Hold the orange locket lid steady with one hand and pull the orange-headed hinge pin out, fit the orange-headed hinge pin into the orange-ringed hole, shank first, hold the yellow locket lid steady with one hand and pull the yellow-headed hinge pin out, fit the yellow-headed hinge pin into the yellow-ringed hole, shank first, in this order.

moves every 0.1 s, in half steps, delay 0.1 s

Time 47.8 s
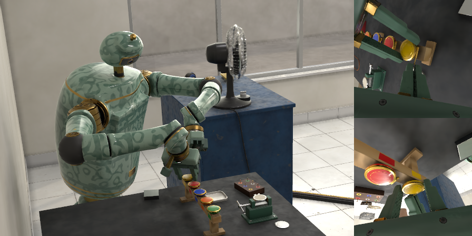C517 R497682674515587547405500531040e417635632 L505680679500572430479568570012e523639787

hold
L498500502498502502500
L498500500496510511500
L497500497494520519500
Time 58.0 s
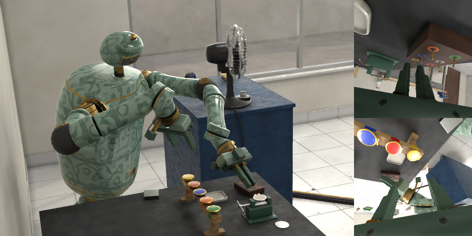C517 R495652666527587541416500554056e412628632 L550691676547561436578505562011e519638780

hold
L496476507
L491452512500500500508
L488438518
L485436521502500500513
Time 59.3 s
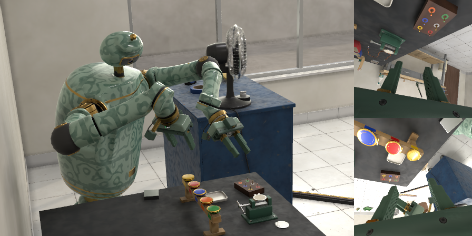C517 R495652666527587541416500554056e412628632 L544666684547561436578505562039e521618790

hold
hold
hold
hold
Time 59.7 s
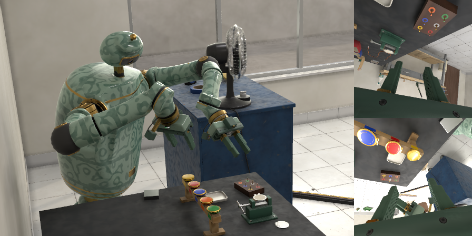C517 R495652666527587541416500554056e412627632 L544666684547561436578505562039e521618790

hold
hold
hold
hold
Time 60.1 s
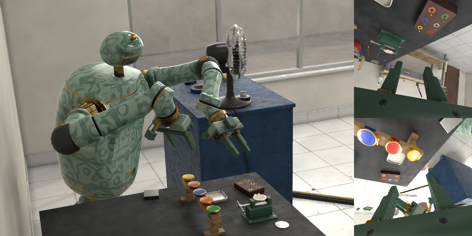C517 R495652666527587541416500554056e412627632 L544666684547561436578505562039e521618790

done
